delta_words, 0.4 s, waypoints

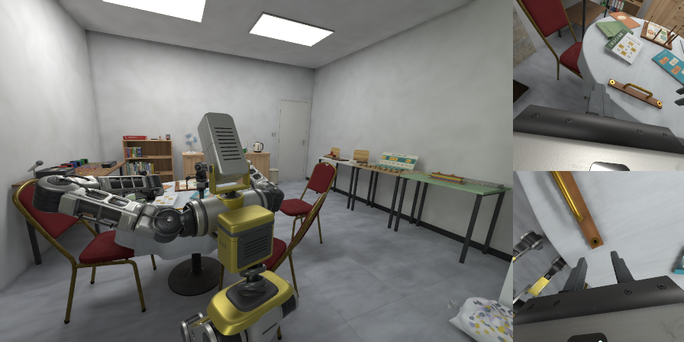R -332 438 1180, 0 100 0, -18 0 98, 44. L -523 337 913, -51 53 67, 80 0 61, 0. Base. Camera 537, 1 20 98, 100 -3 0

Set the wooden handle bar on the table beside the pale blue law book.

R left 1 near 1 tipaway 0 L left 1 near 2 tipaway 0 B520502599
